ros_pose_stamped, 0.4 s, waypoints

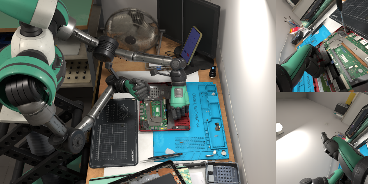R 474 -22 223, 93 -3 36, -9 -99 15, 0, tips 54 100 77, 23 46 56, 5 45 53, -12 42 46, -29 41 43. L 555 -10 10, 0 1 -100, 6 100 1, 1, tips 18 -35 106, 18 -59 108, 7 -43 74, -10 -40 65, -21 -39 59. Base. Camera 438 -1183 1246, -2 73 -68, 100 -3 -6
right_pose: {position: {x: 0.4737, y: -0.0221, z: 0.2228}, orientation: {x: 0.566, y: 0.035, z: 0.820, w: 0.078}}
right_gripper: {position: 0.0000}
right_thumb: {thumb_x: 0.0537, thumb_y: 0.0997, thumb_z: 0.0775}
right_index: {index_x: 0.0234, index_y: 0.0464, index_z: 0.0563}
right_middle: {middle_x: 0.0054, middle_y: 0.0447, middle_z: 0.0528}
right_ring: {ring_x: -0.0123, ring_y: 0.0420, ring_z: 0.0463}
right_little: {little_x: -0.0288, little_y: 0.0405, little_z: 0.0435}
left_pose: {position: {x: 0.5550, y: -0.0101, z: 0.0104}, orientation: {x: -0.029, y: -1.000, z: -0.006, w: 0.002}}
left_gripper: {position: 0.0008}
left_thumb: {thumb_x: 0.0179, thumb_y: -0.0354, thumb_z: 0.1061}
left_index: {index_x: 0.0182, index_y: -0.0588, index_z: 0.1082}
left_middle: {middle_x: 0.0065, middle_y: -0.0435, middle_z: 0.0742}
left_ring: {ring_x: -0.0097, ring_y: -0.0398, ring_z: 0.0655}
left_little: {little_x: -0.0213, little_y: -0.0390, little_z: 0.0592}
base: {forward: 0.0000, left: 0.0000, turn_left: 0.000}

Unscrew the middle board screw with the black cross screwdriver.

right_pose: {position: {x: 0.4727, y: -0.0202, z: 0.2187}, orientation: {x: 0.565, y: 0.045, z: 0.821, w: 0.064}}
right_thumb: {thumb_x: 0.0546, thumb_y: 0.0996, thumb_z: 0.0773}
right_index: {index_x: 0.0228, index_y: 0.0483, index_z: 0.0553}
right_middle: {middle_x: 0.0054, middle_y: 0.0469, middle_z: 0.0517}
right_ring: {ring_x: -0.0125, ring_y: 0.0435, ring_z: 0.0454}
right_little: {little_x: -0.0291, little_y: 0.0417, little_z: 0.0435}
left_pose: {position: {x: 0.5544, y: -0.0090, z: 0.0041}, orientation: {x: -0.029, y: -1.000, z: -0.010, w: 0.004}}
left_gripper: {position: 0.0026}
left_index: {index_x: 0.0172, index_y: -0.0622, index_z: 0.1113}
left_middle: {middle_x: 0.0065, middle_y: -0.0439, middle_z: 0.0748}
left_ring: {ring_x: -0.0097, ring_y: -0.0398, ring_z: 0.0656}
left_little: {little_x: -0.0207, little_y: -0.0384, little_z: 0.0586}
base: {forward: -0.0002, left: -0.0001, turn_left: 0.000}
